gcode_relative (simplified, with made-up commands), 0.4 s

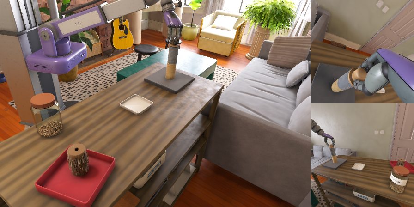R 755 -81 232, 0 1 -100, 63 -78 0, 25, tips 15 25 122, 21 67 123, 4 65 123, -13 60 120, -28 61 108. Base. Camera 841 -1162 568, -12 82 -56, 98 19 7

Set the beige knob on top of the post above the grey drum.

G91 G1 X-2.0 Y-0.1 Z-0.3 A-0.4 B-0.1 C-40.1 S10.4
